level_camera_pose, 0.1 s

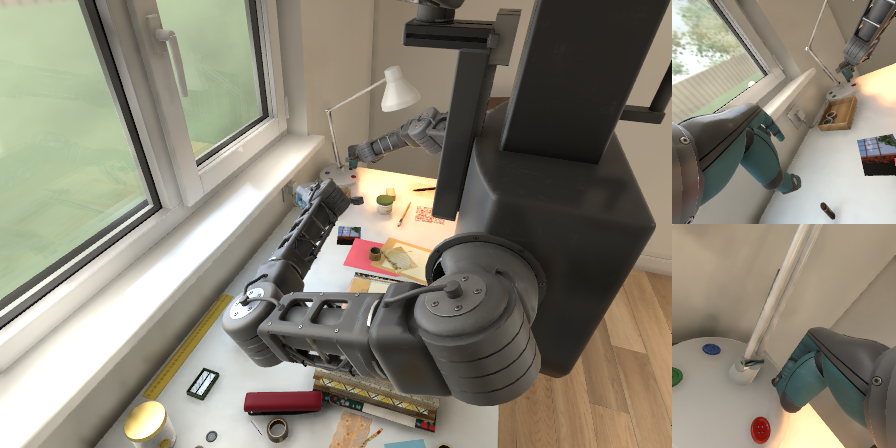R 59 731 1434, -11 93 36, -23 -37 90, 0, tips 26 43 80, 17 46 124, 6 44 75, -10 40 66. L -75 595 891, -16 92 35, 38 38 -84, 40, tips 15 -9 124, 15 -84 125, 6 -43 74, -10 -40 66. Base. Camera 1503, -1 58 81, 100 1 0
R515683608489593536477463590000t500500500i500500500m500500500r500500500 L481649473484592535538538416040t500500500i500500500m500500500r500500500 B500500500

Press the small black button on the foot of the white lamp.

R515684608489593536477463590000t500500499i496504500 Lm499500500
